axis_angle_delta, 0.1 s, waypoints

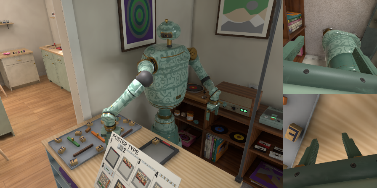R 176 -634 924, 0 1 -100, 70 71 0, 53. L 331 207 839, 0 0 -100, 0 -100 0, 110. Base. Camera 1048 -1099 1711, -70 57 -42, 64 76 -4

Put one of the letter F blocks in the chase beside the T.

right position: -5.8 -3.7 -0.1; rotation: 0.00 0.00 1.00 30.9
left position: 0.0 0.0 0.0
base: 0.0 0.0 0.0
